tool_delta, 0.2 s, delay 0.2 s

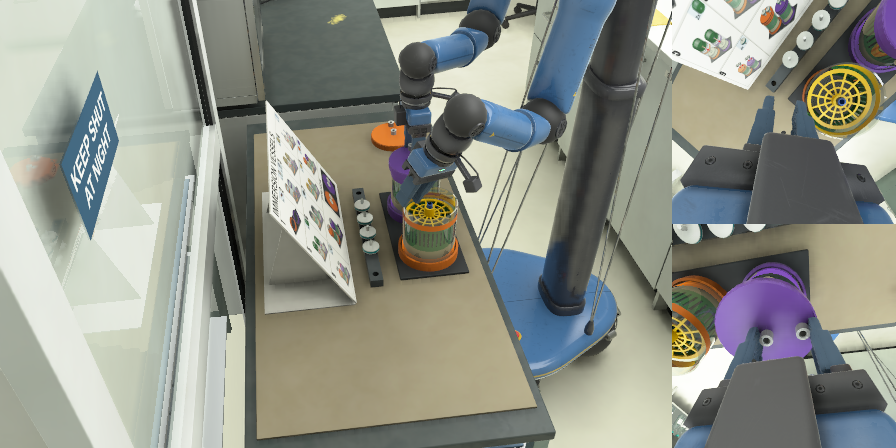R 137 857 1276, -1 100 0, -14 0 99, 58. L 106 807 1040, -40 90 16, 79 24 57, 25. Base. Camera 1026, -3 64 77, 100 5 0

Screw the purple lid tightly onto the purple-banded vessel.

R498501501500500508490 L500500500 B500500500
